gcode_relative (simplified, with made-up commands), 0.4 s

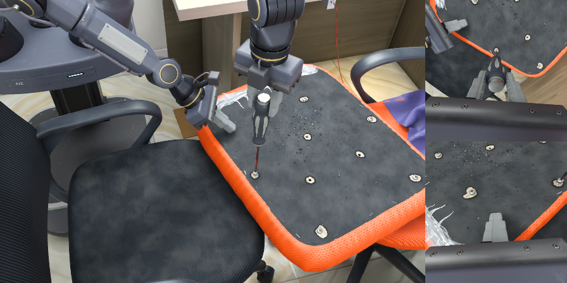R 390 411 654, 25 64 -73, 93 -36 0, 0. L 536 430 869, 0 0 -100, 74 67 0, 35. Camera 1095 192 1470, -63 16 -76, 24 97 0

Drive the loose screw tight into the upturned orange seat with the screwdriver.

T2 G91 G1 X-0.6 Y0.1 Z-0.2 A0.3 B-0.1 C-46.8 S25.7
